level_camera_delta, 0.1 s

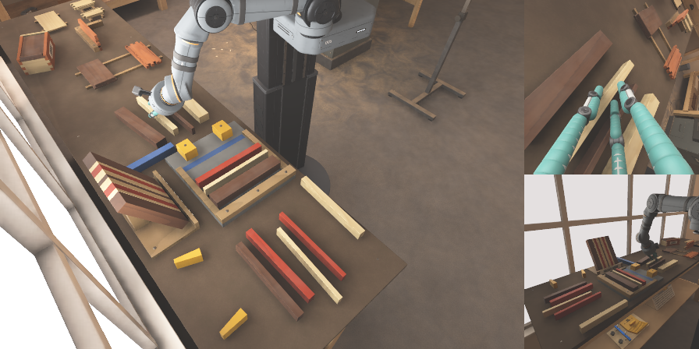R -384 820 956, -50 70 51, -49 -72 50, 35. Base. Camera 863, 0 78 62, 100 0 0

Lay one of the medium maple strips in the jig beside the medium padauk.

R500508500500500500500 B500500500
